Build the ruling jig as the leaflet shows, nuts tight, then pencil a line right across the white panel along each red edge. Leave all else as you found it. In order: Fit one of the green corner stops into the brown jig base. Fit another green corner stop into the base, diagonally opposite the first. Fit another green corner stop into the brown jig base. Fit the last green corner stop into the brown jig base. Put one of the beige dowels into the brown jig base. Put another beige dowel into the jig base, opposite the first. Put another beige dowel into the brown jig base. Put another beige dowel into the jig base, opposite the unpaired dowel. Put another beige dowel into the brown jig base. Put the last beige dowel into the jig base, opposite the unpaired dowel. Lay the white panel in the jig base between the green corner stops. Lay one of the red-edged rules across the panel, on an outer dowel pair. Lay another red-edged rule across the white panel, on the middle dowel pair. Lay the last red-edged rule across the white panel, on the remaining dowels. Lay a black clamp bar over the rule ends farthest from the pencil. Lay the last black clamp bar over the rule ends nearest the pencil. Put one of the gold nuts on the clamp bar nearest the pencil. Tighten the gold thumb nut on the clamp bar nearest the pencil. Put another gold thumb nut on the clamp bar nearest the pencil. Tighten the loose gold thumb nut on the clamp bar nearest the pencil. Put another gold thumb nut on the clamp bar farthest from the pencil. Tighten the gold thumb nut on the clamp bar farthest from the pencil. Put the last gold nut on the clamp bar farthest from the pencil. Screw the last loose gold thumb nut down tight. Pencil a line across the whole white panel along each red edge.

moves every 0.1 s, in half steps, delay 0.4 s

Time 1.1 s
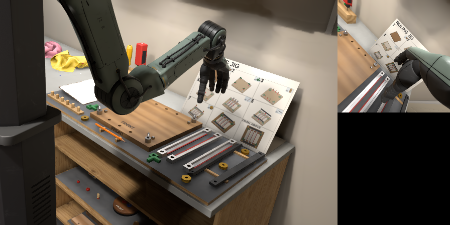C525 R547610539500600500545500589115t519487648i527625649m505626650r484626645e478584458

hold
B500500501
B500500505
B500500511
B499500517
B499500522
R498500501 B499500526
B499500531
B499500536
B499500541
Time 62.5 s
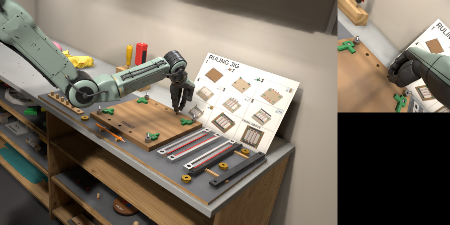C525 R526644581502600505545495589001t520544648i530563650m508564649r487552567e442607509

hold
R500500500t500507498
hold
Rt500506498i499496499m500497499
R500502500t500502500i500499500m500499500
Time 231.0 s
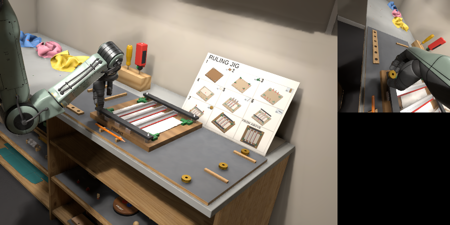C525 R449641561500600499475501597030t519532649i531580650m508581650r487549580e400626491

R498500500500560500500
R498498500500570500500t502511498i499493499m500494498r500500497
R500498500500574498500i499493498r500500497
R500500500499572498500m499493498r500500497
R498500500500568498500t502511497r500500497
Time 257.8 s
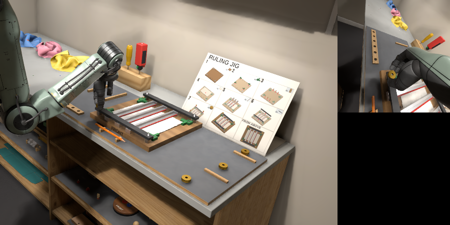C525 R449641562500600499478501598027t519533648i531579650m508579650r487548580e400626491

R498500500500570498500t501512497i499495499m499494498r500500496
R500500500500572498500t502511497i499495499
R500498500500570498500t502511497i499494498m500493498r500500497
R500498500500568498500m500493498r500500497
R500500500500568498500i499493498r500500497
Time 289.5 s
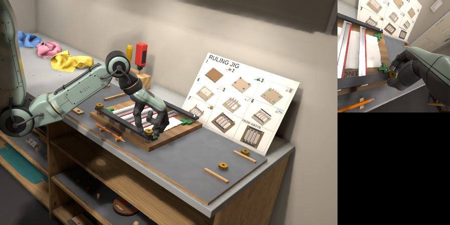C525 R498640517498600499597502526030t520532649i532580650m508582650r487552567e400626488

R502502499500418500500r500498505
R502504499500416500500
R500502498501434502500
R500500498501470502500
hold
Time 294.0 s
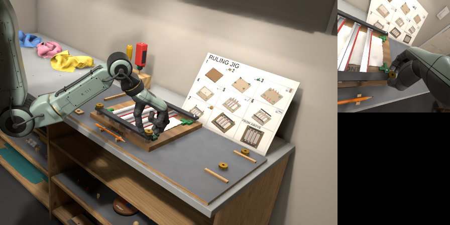C525 R499640517499600500592501539028t520533648i531580650m508580650r487552568e400626488

R502504499501416502500r500498505
R502504499501436502500
R500502498501470502500
R498500500500492502500
hold
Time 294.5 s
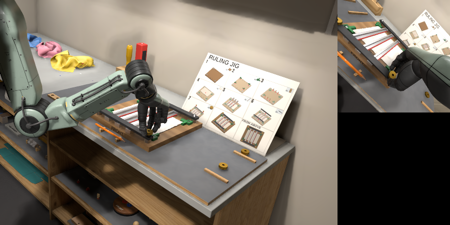C525 R499640517500600498549502587030t520532648i531581650m508581650r487549576e413624486

hold
hold
R500500500500504500500i500498500m500498500
R500500500500508500500t500503501i500494500m500495500
R500500500500512500500m500495500
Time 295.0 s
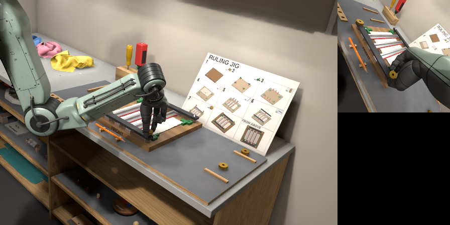C525 R499641517500600499521501598030t520532648i531581650m509581650r487548580e421622486

R500500500500518500500t500504500m500496500
R500502500500532500500t500502499i500498499m500499499
R498502500500546500500t501507498i499496498m499497498r500500498
R498500500500562500500t501512497i499494498m499495498r500500496
R498500500500574500500t502513497m499494498
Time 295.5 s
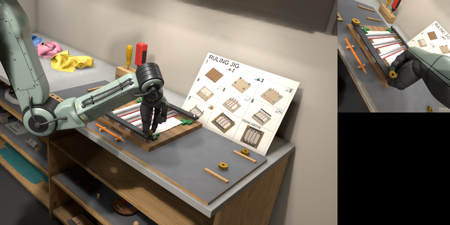C525 R499641517500600499528501596025t519533649i531577650m509578650r487548580e420622486

R500500500498578500500t502512497m500494498r500500496
R500500500499578498500i499493498r500500497
R500500502500574498500r500500497
R500500502500572500500m500494498r500501497
R500500502498570500500
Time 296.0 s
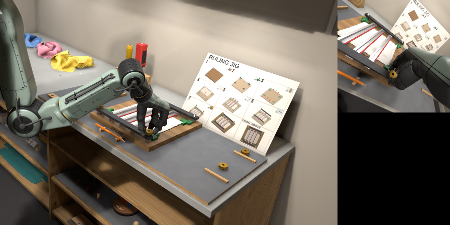C525 R499641517498600499574502568022t519535648i531576650m508577650r487548576e408625487

R500500502498570500500r500501497
R500500502498572500500
R500500502498574500500r500501497
R500500502500578500500
R500500502500580500500
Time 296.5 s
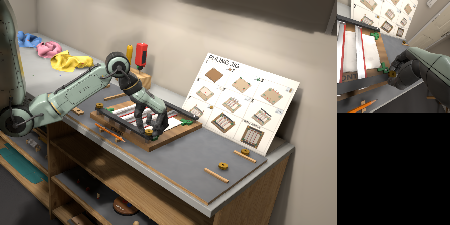C525 R499641517498600500600502505022t519535648i531576650m508577650r487549571e399626488

R500498502498560501500r499502499
R500498502498528501500
hold
hold
R500498500500494502500t501508498i499495499m500495498
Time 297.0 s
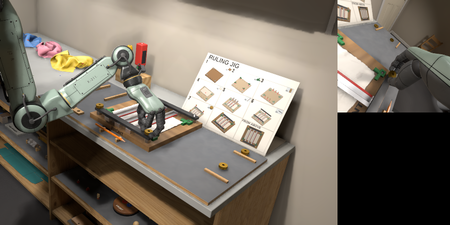C525 R499641517500600502582501443022t519535648i531576650m508577650r487550568e406625494

R500498500500486502500t500502500i500499500m500499500
R500498500500470500500t500499500i500501500m500501500
R498496500502454500500
R498496500502438500500t500499500i500501500m500501500
R498496500500428500500i500501500m500501500
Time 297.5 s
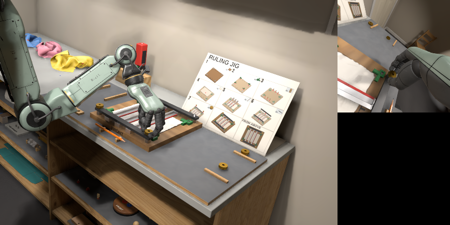C525 R499641518499600501576501435022t519535648i531576650m508577650r486552567e408625496

R498498500500426498500t500498500i500502500m500503500
R500500500502426499500
R500500498502426500500i500502500r500499502
R500500498500428500500t500499500r501497507
R500500498500428500500r501497508
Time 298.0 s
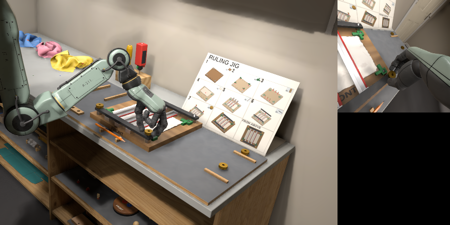C525 R499640518498600500599502484026t519533649i531578650m508579650r486552567e402626490

R498500500502428500500r500498508
R500502498502426500500r500499506
R500502498502420500500i499501500
R502504499501418502500
R502504499500416502500r500500501
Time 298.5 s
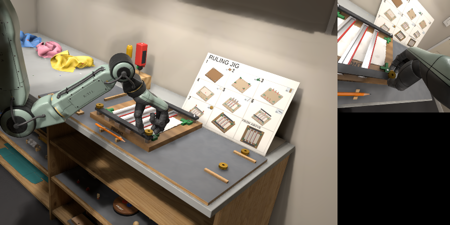C525 R499640517499600499586502551030t519532648i531580650m508582650r487549574e402626487

R500502500500436502500
R500500500501470502500
hold
R498500500
hold
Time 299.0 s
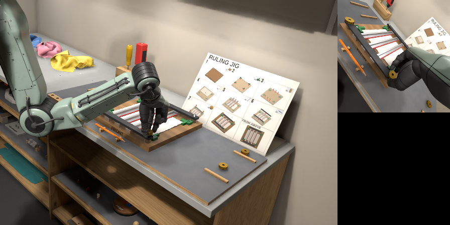C525 R499641517501600499528501596031t519532648i530581650m508582650r487548579e417623486

hold
R500500500498502500500t500501500i500498500m500498500
R500502500498506500500t500504500i500495500m500495500
R500502500500512500500m500495500
R500500500500518500500t500504500i500496500m500495500
R500500500500532500500t501502499i500499499m500499499
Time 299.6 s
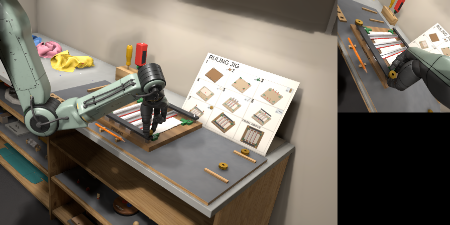C525 R499641517499600499522501598031t519532648i530581650m508582650r487548580e421622486

R498500500500546500500t501507498i500496499m500497498r500500498
R498500500500562500500t502512497i499495498m500495497r500500496
R498500501500574500500i499494498
R500500502500578498500m499494498r500500496
R500498502499576498500r500500497
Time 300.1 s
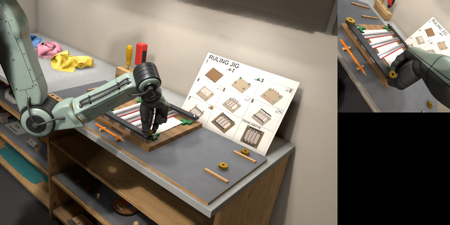C525 R499641517499600499537502593024t519534649i531577650m508577650r487548580e417623486

R500498502499574498500t502511497r500500497
R500500502499572498500r500501497
R500498500500570500500r500501497
R500498500500570500500
R500500502498572500500i499494499r500501497
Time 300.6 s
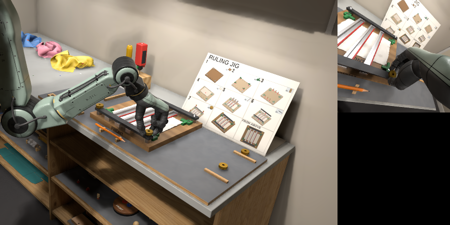C525 R499641517498600500587502550021t519536648i531576649m508577649r487548574e402626487

R500498502498574500500
R501498502500578500500
R501500502500580500500r500502499
R500498500498560500500
R500498500498526501500
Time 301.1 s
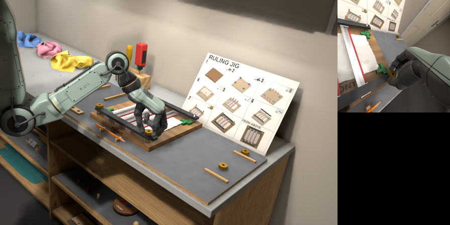C525 R499641517498600501599502484021t519536648i531577649m507577649r487550570e400626489

hold
R500498500
hold
hold
hold
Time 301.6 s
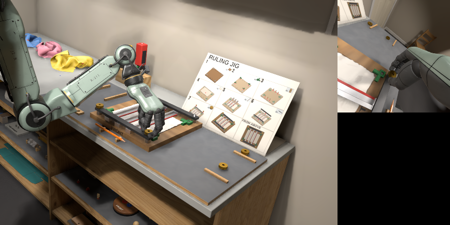C525 R499641518500600501575501433021t519536648i531576650m507577649r487552568e408625496

R500496500
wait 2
R500496500500494500500t502507499i499496499m500496499
R500496500500486500500t501502500i500499500m500499500
R498496500500472500500t500499500i500501500m500501500
R498494500500456500500
R498494500502438500500i500501500m500501500
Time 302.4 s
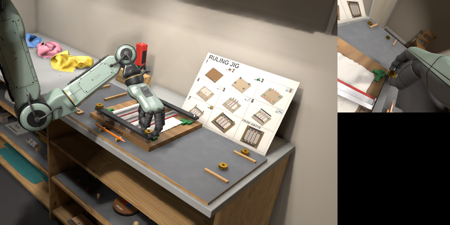C525 R499641518499600501575501434021t519536648i531576650m507577649r487552568e409624496

R498496500502426500500t499500500m500501500
R498498500500424500500t499498500i500502500m500502500
R499500498500426498500
R500502498502428499500t500499500
R500502500502428500500t500499500i500501500r500498504
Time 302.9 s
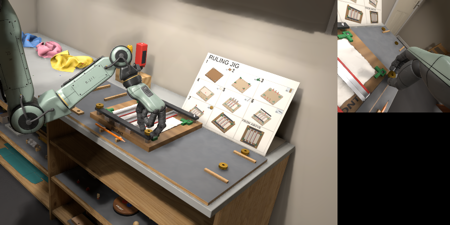C525 R499640517498600500593502463025t519534648i531578650m507578650r487552568e403626492

R500500500500428500500t501499500r500499506
R500500498500426500500m501501500r500499506
R500502498501422502500r500499506
R500504498501418502500r500498505
R500504498501416502500r500498505
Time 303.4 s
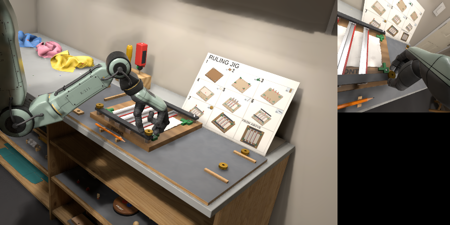C525 R499640517499600499595502532029t519533648i531580650m507580650r487551569e401626488

R500504498500418502500
R500502500500440502500
R500502500501472502500
hold
hold
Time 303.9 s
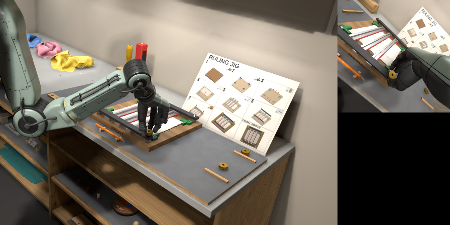C525 R499640517500600498554501584030t519532648i531581650m508581650r487549578e414624486

Ri500499500m500499500
R500500500500504500500t500503501i500495500m500496500
R498500501500508500500t500504501i500494500m500495500
R498500501500512500500t500505500m500495500
R498500500500518502500t500502499i500498499m500499499
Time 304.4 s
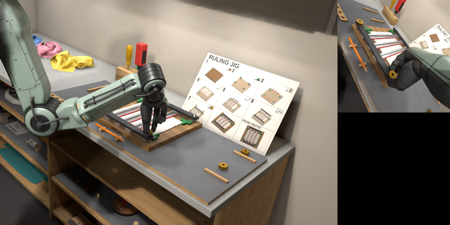C525 R499641517500600499521501598030t519532648i531581650m508581650r487548580e421622486

R498500500500530500500t501506498i499497499m500497499r500501498
R498500500500546500500t502510497i499495498m499495497r500500496
R498500500500564500500t502511497m499494497
R498500500498576500500t502512497i499493498m500493497r500500496
R498498500498578500500m500493498r500500497
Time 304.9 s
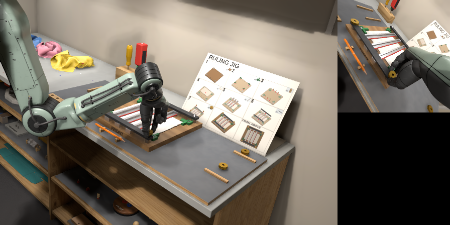C525 R499641517499600499530501595024t519534649i531576650m508578650r487548580e419623486

R498498500500576498500r500500497
R498498500500574498500r500501497
R498498501498572500500r500501497
R500500502498570500500
R500500500498570500500r500501497
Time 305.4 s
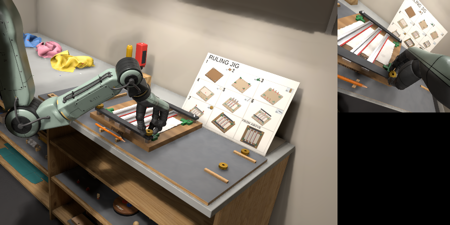C525 R499641517498600499578502562021t519536648i531576650m508578650r487549574e405626487

R498498500498572500500
R498498500498576500500
R500500500500578500500r500502498
R500498502500580500500
R498498501498560501500
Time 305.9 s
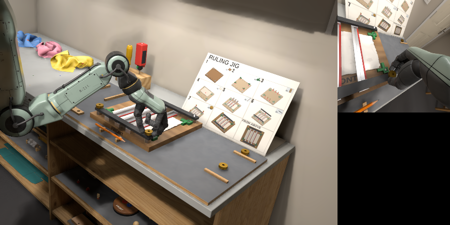C525 R499641517498600501600502498021t520536648i531576650m508577650r487550570e399626488

R498498500498526501500
R498498500
hold
R498498500500500500500
hold
